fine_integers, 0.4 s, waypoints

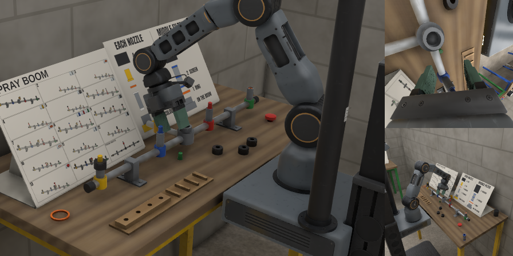R 411 96 99, -46 -1 -89, -89 0 46, 60. Base. Camera -529 1365 798, 52 -75 -41, -81 -59 5
41139,9623,9935,19584,-19465,-4707,5960,0,0,0

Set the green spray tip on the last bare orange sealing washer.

40375,9314,9735,22307,-17255,-3334,2460,14,0,-1
